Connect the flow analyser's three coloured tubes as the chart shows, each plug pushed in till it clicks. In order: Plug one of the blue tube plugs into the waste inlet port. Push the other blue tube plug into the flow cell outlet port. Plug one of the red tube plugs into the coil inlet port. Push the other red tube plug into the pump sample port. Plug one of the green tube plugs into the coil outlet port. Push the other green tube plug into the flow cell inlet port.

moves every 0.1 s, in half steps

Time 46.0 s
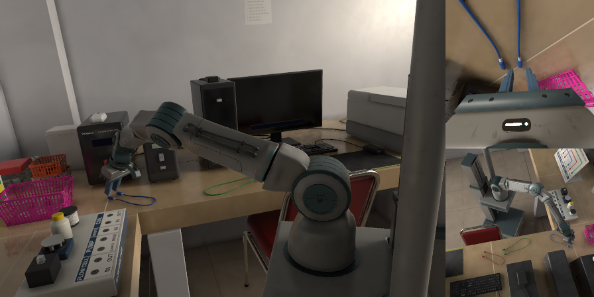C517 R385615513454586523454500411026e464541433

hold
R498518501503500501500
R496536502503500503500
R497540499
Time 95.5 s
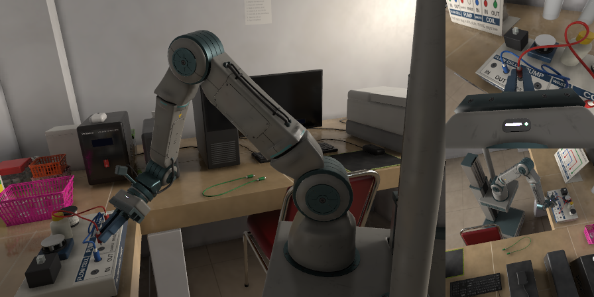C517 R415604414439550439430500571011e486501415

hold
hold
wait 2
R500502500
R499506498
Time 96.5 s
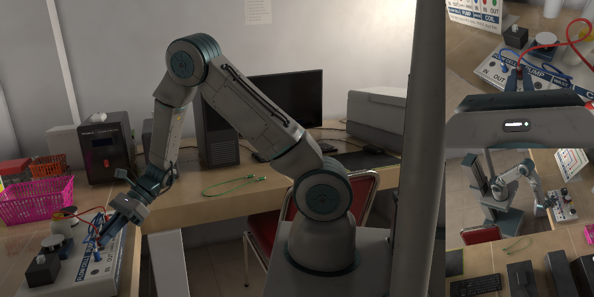C517 R415607413439551439430500571011e485502416

R500516500
R501518502
R501520502
R500524500
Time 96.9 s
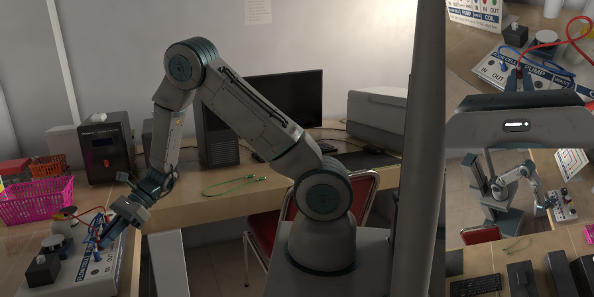C517 R414609413438549439429499571011e483504417

hold
hold
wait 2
R500510500
R500504500
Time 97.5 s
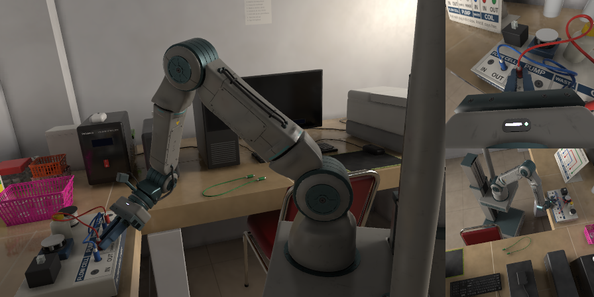C517 R414609413438549439429499571011e483505417

R500500500
R501496502
R501494502
hold
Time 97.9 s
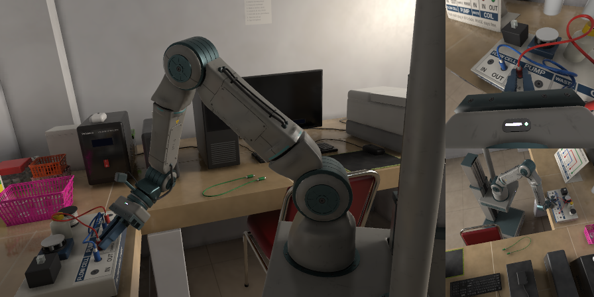C517 R414609413439551439430500571011e483504416

R501494502498500501500
hold
hold
R502494499499500503512
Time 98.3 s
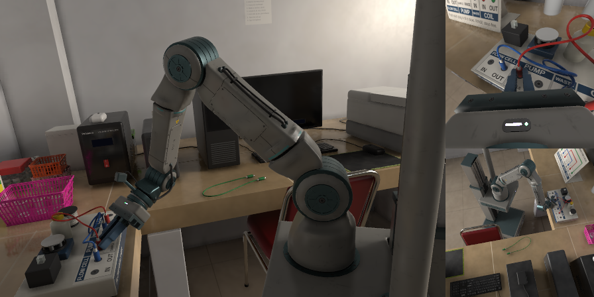C517 R414609413439551439429500571011e483504417

hold
R503498501500500500500
hold
R507494506
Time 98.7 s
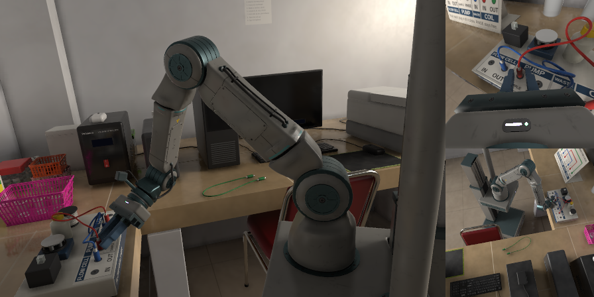C517 R415608413439550439429500571023e484504417

R519476518
R529454529502500499503
R532438532505500496500e549458486
R532424532507500490500
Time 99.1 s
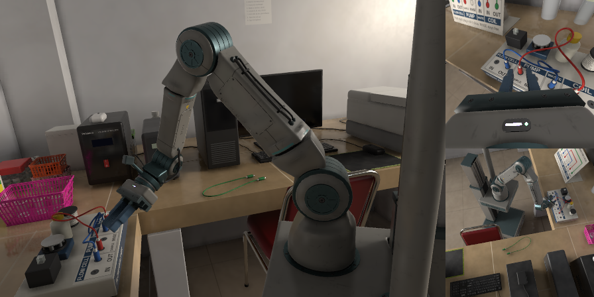C517 R420600418439552440430500571026e491498416

R531412530511502486500
R534410535518502483500
R538416540524502480500
R541436547528506479500
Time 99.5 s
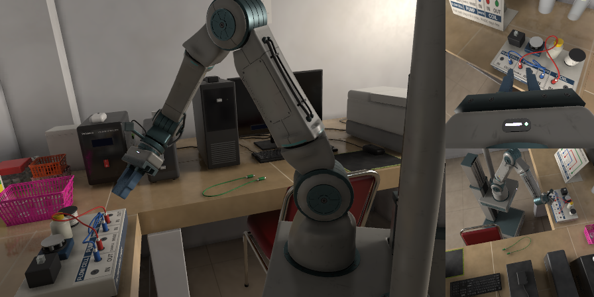C517 R428579427446568450431499573026e508486409

R545456550530506480500
R546476552531506481500
R547490553531508481500
R547500555534508482500
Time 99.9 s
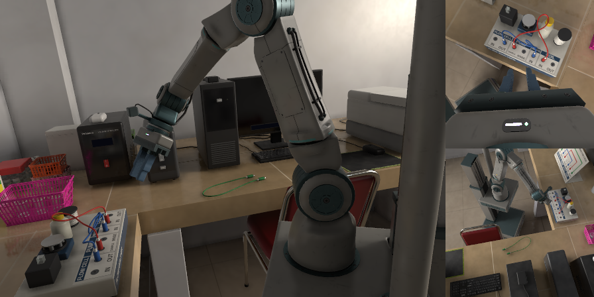C517 R438575438454584470435491575026e521481405

R549506554535508484500
R550512556535510486500
R552514560536510488500
R555516563534510489500
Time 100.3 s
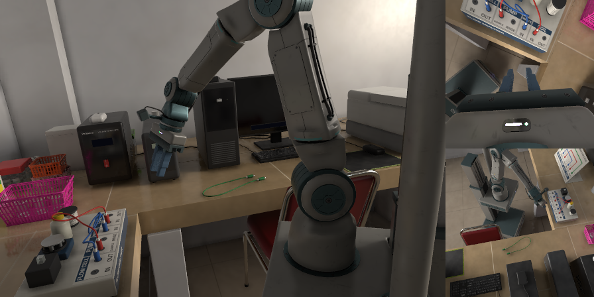C517 R449577451461592496439478576026e529479403

R557516566535510490500
R562518573535510490500
R569518578534510493500
R575518582530510493500
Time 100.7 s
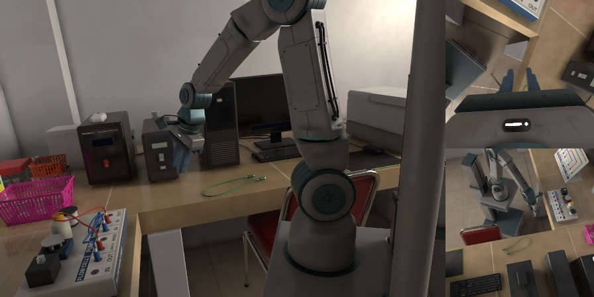C517 R463580466467592521442463573026e535478403

R578520583523510494500
R577520581515508493500
R579522581507508490500
R580522578500506487500
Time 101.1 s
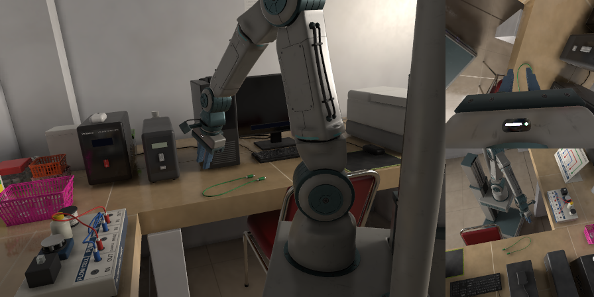C517 R480585483474591531444460573026e535478405

R579522576494506483500
R579522576489506481500
R581522575487508477500
R583522574487508473500
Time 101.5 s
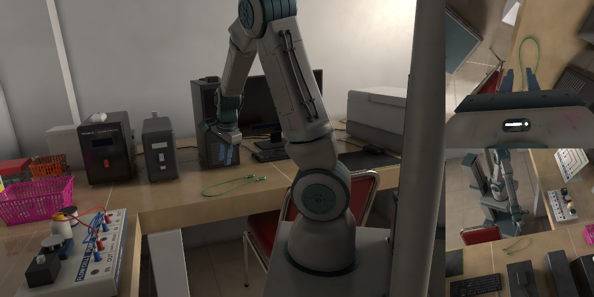C517 R495589497487596526443472577026e524481414

R582522573488508468500
R583522574490508465500e422544560
R583520574496508462500
R583518574500508462500
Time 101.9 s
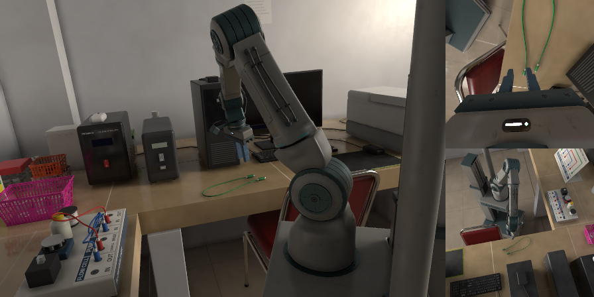C517 R515594515516597519443494582026e508490426

R583518576506508464500
R577516572509506467500
R567514564512504473500
R553510553513502481500
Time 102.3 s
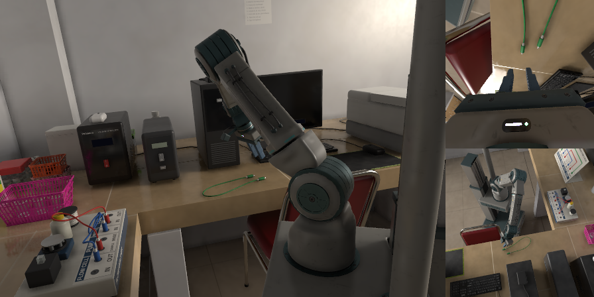C517 R530597529538590523446501584026e498501438

R540506539511502486500
R523504522507502492500
R509502509
hold
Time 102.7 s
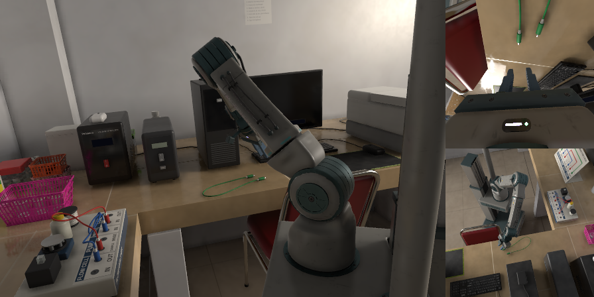C517 R535598534542587526447500585026e495505441

hold
hold
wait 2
R497518497500504500500
R492538497500510500500
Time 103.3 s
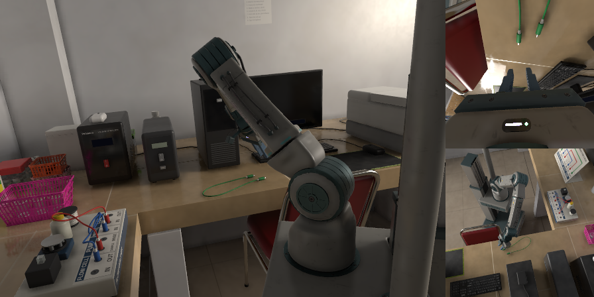C517 R534599533542587526448500585026e495506442

R489556496501514497500
R487562495501516497500
R487560495501516497500
R489552496500514500500
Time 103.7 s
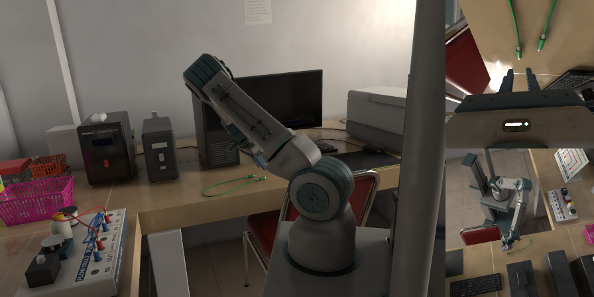C517 R532611532547586522458500591026e488515446

R494540496500510500500
R497528497500508500500
R495514498
R497504499
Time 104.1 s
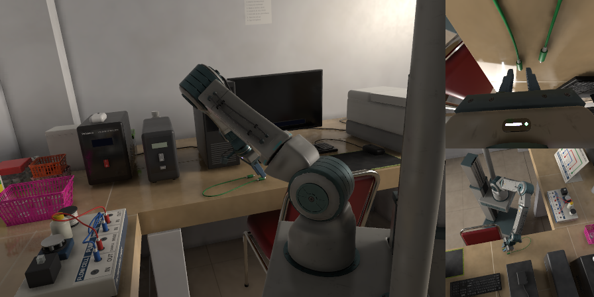C517 R531617532548586519463500593026e485520448

hold
hold
hold
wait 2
R491486509
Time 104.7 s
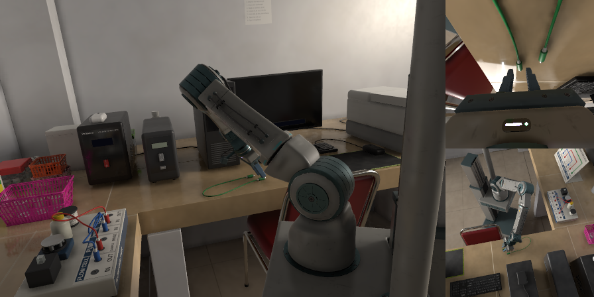C517 R531617532548586519463500593026e485520448

R479470516502502499500
R469458523501504497500
R466454527501506497500
R466456527501504497500
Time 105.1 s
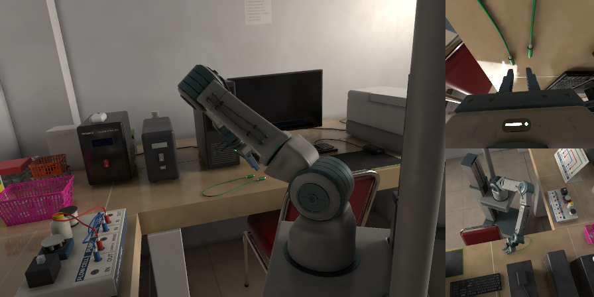C517 R525610536549585518466500594026e484521447

R471460522501504497500
R479470516
R486480513500502500500
R493490508
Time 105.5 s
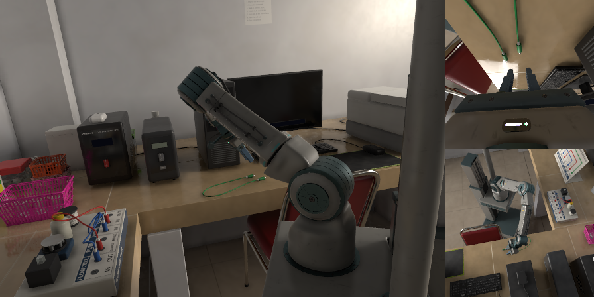C517 R520603540550585517468500595026e484522448

hold
R500500500
hold
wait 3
R500522500
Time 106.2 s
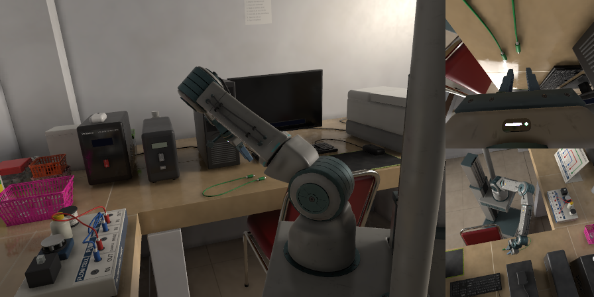C517 R519602540550585517468500595026e484522448

R502544499
R502556499
R504554498499500503500
R504554498
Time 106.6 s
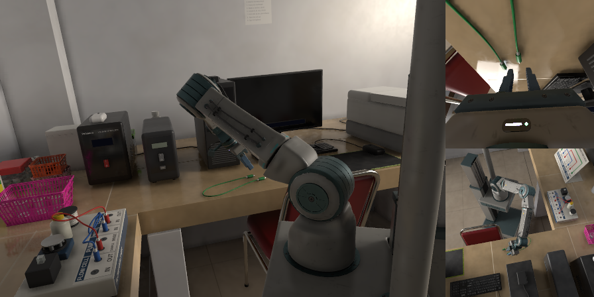C517 R520613540550585517468500595026e483526450

R502552499
R500542500
R500530500
R502516499
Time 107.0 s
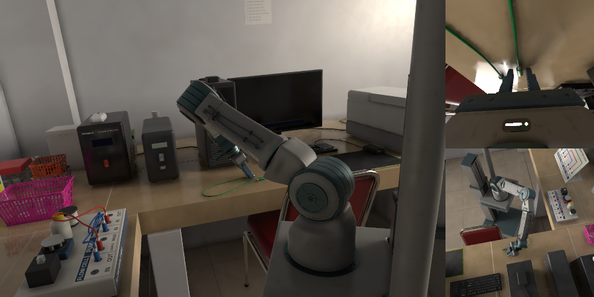C517 R520622540550585517468500595026e482531453

hold
hold
R502508499498500501474
hold
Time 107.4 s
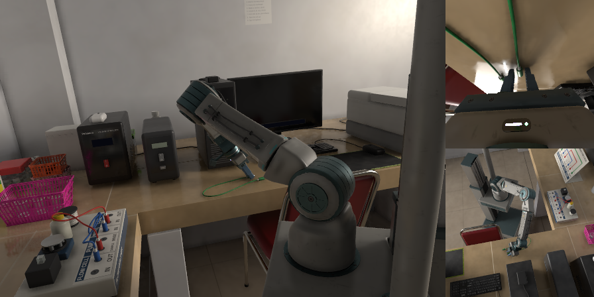C517 R520622540549585517467500595012e482531453

hold
hold
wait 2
R497482499499500503500
R493452499499500507500
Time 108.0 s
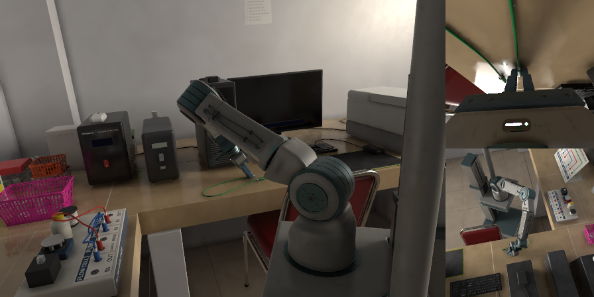C517 R520621540549585517467500595011e482530452

R489416501499500512500
R486398502497500512500
R484390503498500514500
R483388501499500516500
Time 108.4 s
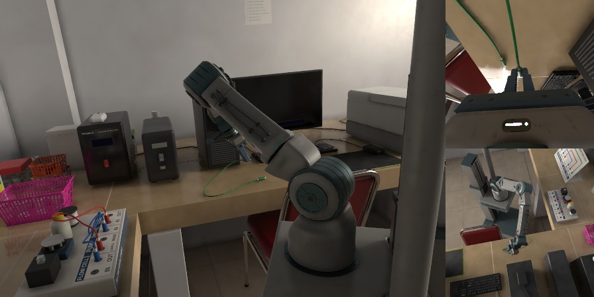C517 R517601541541590516467498594011e489517449

R483388501501500517500
R484390503501500517500
R482390504501500517500
R482390504501500517500
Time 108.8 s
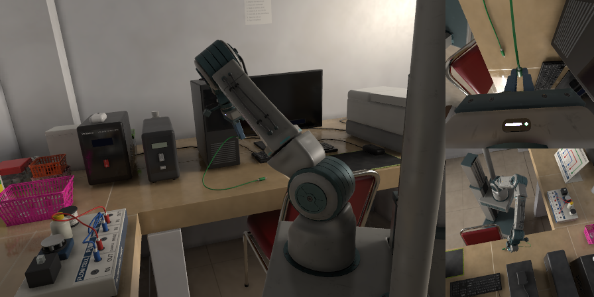C517 R513577541529594517468493594011e498506444

R482390504501498517500
R482390504502498519500
R478390504504498522500
R473390504508498527500
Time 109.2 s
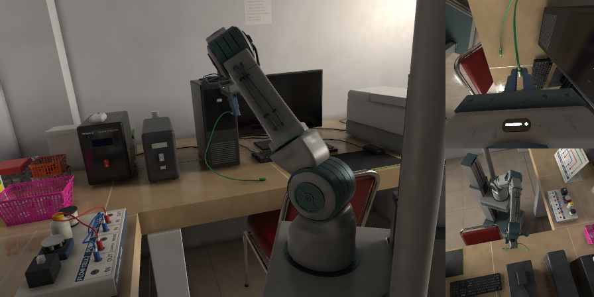C517 R509553542515597519468486594011e506499443

R468398506512498532500
R462404509518498534500
R456410509521500532500
R448412506523500527500
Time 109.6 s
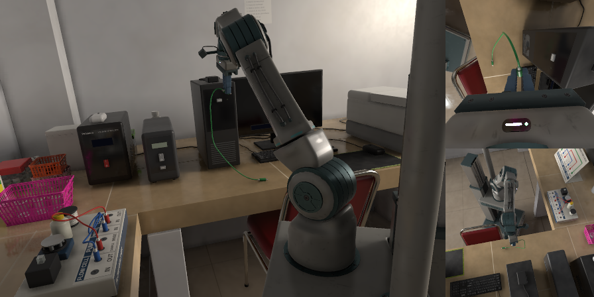C517 R501533543493595531472469591011e514494439

R441422501512502521500
R436436494497502517500
R448458487482498519500
R465474476476496524500
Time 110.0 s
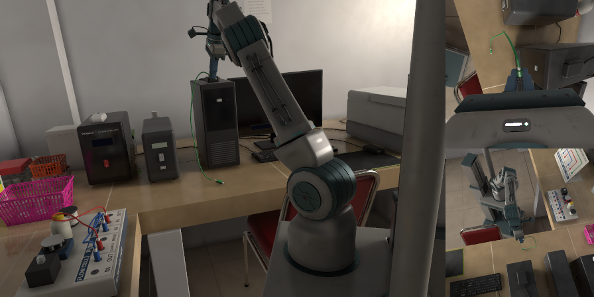C517 R489519542480593531478465591011e514495442

R476482471473494528500
R474488472471494529500
R474492477472494530500
R475492483475494531500
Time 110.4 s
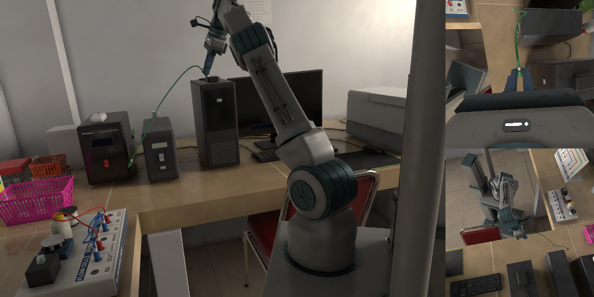C517 R483516537460591512480479596011e519498450

R473492484477494531500
R472496487477494531500
R467498486477494532500
R463502486480496533500
